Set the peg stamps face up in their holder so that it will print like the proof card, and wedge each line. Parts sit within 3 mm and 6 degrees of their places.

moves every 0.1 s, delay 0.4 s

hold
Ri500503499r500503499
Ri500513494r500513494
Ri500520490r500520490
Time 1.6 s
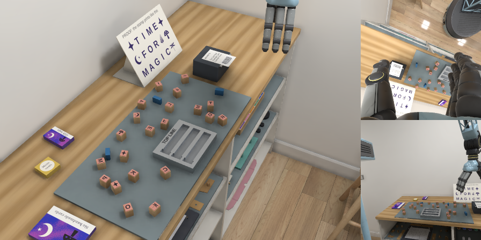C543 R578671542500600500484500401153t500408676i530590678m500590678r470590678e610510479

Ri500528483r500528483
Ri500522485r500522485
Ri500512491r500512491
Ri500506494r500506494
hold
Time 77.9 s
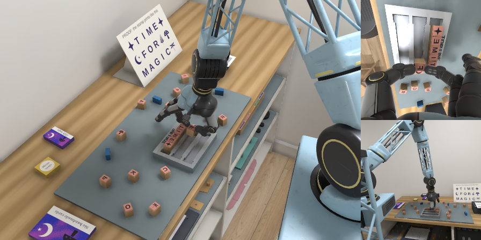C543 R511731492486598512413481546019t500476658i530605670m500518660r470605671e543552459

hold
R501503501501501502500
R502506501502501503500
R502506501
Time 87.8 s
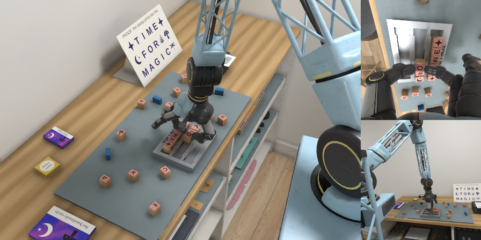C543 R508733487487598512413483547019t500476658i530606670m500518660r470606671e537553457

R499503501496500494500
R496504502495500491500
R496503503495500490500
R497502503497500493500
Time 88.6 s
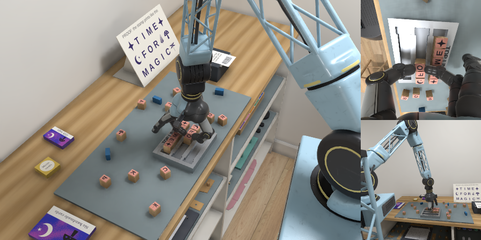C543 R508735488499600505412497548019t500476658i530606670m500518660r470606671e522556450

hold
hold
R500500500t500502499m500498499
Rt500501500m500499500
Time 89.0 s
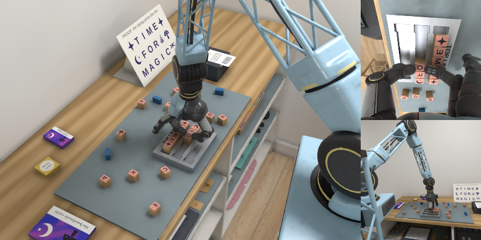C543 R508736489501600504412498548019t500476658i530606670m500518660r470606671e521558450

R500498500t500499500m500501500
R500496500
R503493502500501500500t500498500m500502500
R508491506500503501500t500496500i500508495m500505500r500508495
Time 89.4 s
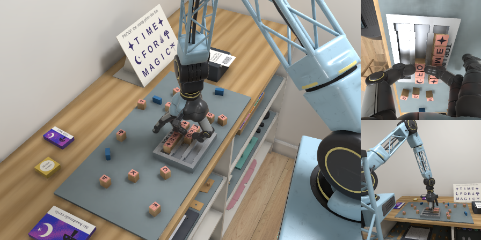C543 R509736489500600504412498548019t500476658i530606670m500518660r470606671e522558451

R518491515500506501500t500494499i500512492m500509500r500513491
R529494525500510502500i500513491m500508500r500513490
R540498536500514503500t500497500i500511492r500510492
R548502542501516504500i500508494r500507494
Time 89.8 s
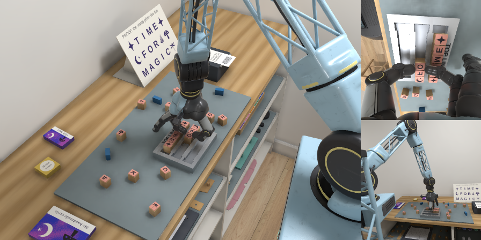C543 R509735490500600504412498548020t500475658i530606670m500519660r470606671e522557450

R548505541502516504500r500505496
R542506536502514503500i500502498
R530506525501511502500
R519504515501507501500
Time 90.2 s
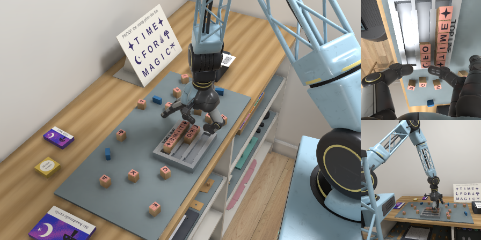C543 R519732499498600505419495559034t500470657i530620661m500527660r470619662e532555456

R508502507i500502498
Ri500503497r500500499
hold
R500500500500500500500r500501499
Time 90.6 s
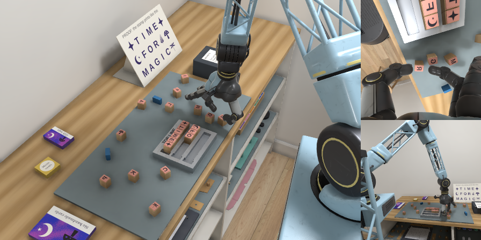C543 R536734513495600507433491574035t500470658i530623658m500528660r470624657e547558467

hold
R500503500t500504500i500503497m500497500
R500508500t500505500m500495500
R500512500t500505500
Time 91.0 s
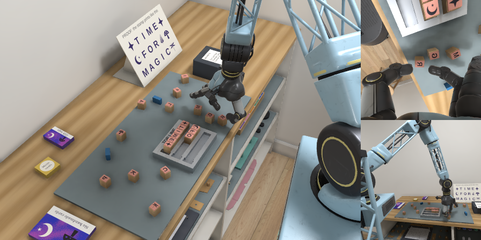C543 R538735515495600508435490575035t500470658i530622659m500528660r470623658e549558468

R500511500t500504500i500503497m500495500
R500508499t500503500m500495500
Rt500503500m500495500
Rt500503499m500495500
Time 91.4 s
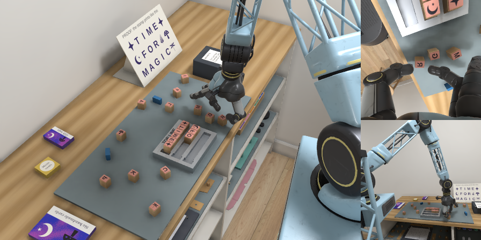C543 R538736515494600508435490575030t500472658i530622660m500525660r470625657e549559469

Rt500499499m500495500
Rt500500499i500503497m500498499r500498501
Rt500501499i500499500m500497498r500494505
Ri500497502m500498498r500493506
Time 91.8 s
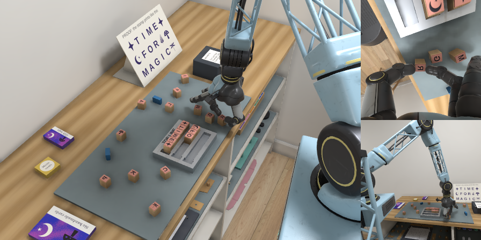C543 R538740515495600508435491575021t500476658i530621660m500520660r470625657e549562471

Rt500503499i500497502m500497499r500492506
R500499500i500499501r500492506
R500496500r500492506
R496490496500498500500t500503499i500502498m500496498r500493505
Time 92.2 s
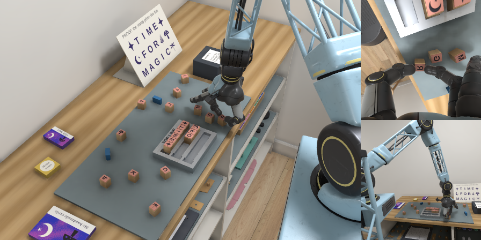C543 R538740515495600508435490575019t500476658i530619662m500518660r470622659e549562471

R489482488501496500500i500501499r500493505
R478477477502493501500
R466475467503490501500i500496502
R458478458503487502500
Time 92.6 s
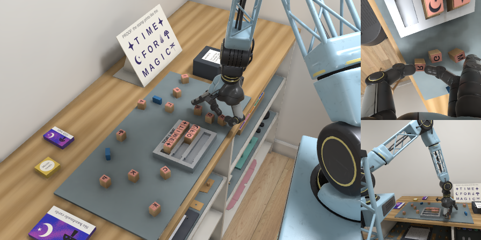C543 R538739515494600508435490575019t500476658i530613667m500518660r470613666e550561471

R453484453503485502500i500496503
R454491453503486502500i500495503
R458496458503487502500
R467501466502489502500i500498501
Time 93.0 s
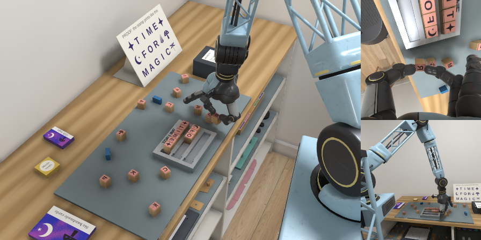C543 R530731507493599510429488569019t500476658i530613666m500518660r470607671e547553463

R478504477501493502500i500499500
R488507489500496501500
R494511495
R499512499
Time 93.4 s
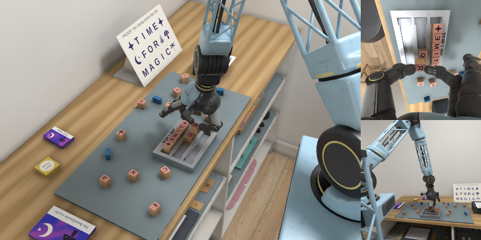C543 R512726489488598513417483553019t500476658i530606671m500518660r470606671e541547453

R501510500
R501505501
R500502500
hold
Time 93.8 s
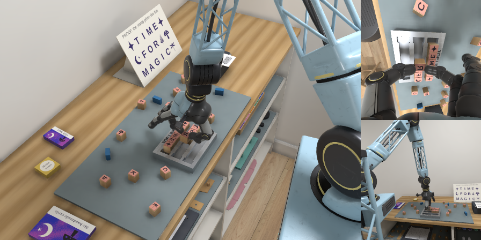C543 R505729482486598513413481546019t500476658i530605671m500518660r470606671e537549453

R500500500
hold
R500501500501500501500
R501503501502500503500
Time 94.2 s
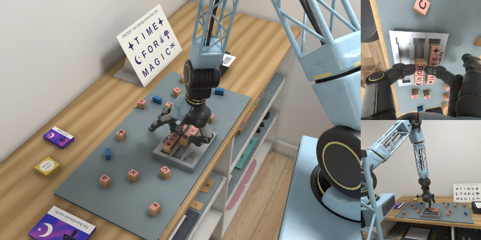C543 R506732483486598512414481547019t500476658i530605671m500518660r470606671e537552456

R502505501503500505500e528508523
R502504501502500504500e525507520
R502502501e514504511
R501501500e504501503
R502501499499500500500
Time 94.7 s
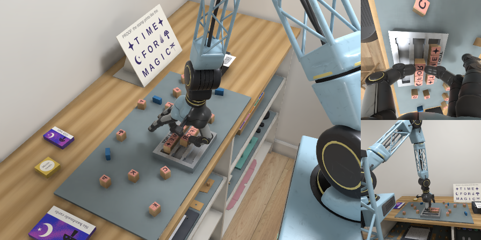C543 R506732483484598514414479546019t500476658i530605671m500518660r470606671e539552458

R502502500498500497500
R499502501497500494500
R496503501496500492500
R496502502495500491500
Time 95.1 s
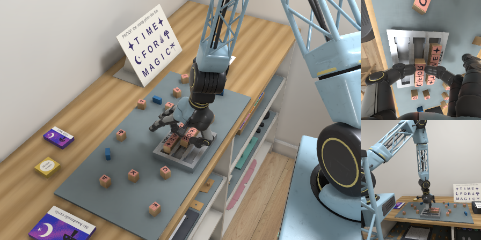C543 R506734483481597515415476546019t500476658i530605671m500518660r470606671e545554463

R497501503496501492500
R498502503
R500503502500500499500
R502503502500500502500
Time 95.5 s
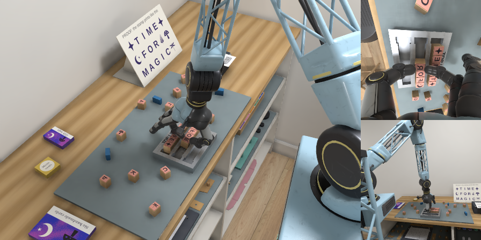C543 R506735483487598512413483547019t500476658i530605671m500518660r470606671e536554457

R501502501t500502500m500498500
Rt500502500
R499500500m500498500
Rt500503499
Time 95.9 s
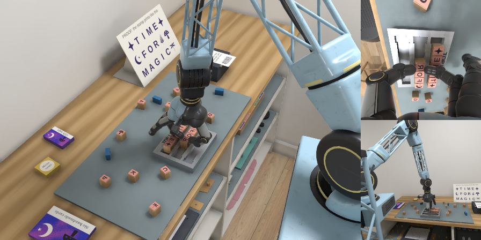C543 R506736484494599508413490548015t500478657i530605671m500515659r470606671e526555452

Rm500498500
hold
Rt500501500i500503499m500501501r500503498
R500499501t500496501i500510494m500508502r500510493
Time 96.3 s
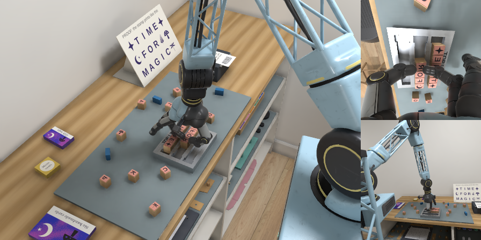C543 R506736484492599508413489548012t500478658i530605671m500513658r470606671e528555454

R500498500t500492501i500514490m500515502r500514490
R500497500t500491501i500515488m500515502r500514489
R500494502499500500500i500511491r500510491
R499492506499501500500t500497500m500504500r500506495
R498492516499503500500
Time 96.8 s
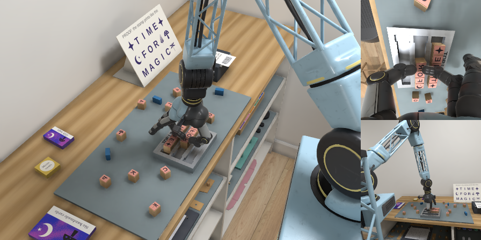C543 R506736485492599508413489548012t500478658i530609669m500514659r470609669e529555454

R497494526499505499500
R496497541499508499500e493508504
R494499552499510499500
R495500558499511499500
